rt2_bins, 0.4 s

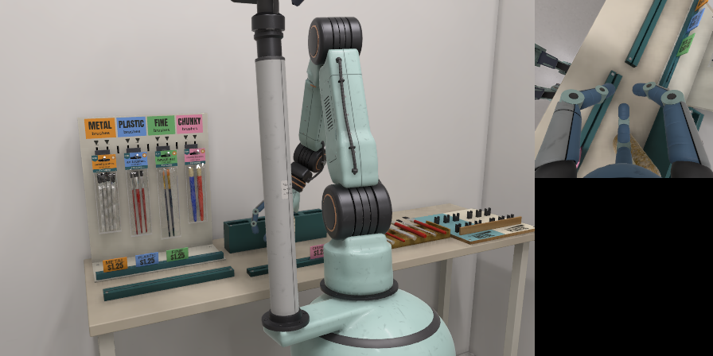R 308 57 1010, 9 55 -83, 100 -6 6, 30, tips 0 -23 146, 20 11 146, -20 11 147. Base. Camera -741 577 1410, 87 -44 -20, -46 -89 -1

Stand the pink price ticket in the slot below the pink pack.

0 121 57 127 114 128 127 201 128 128 128 128 128 128 128 128 128 128 128 128
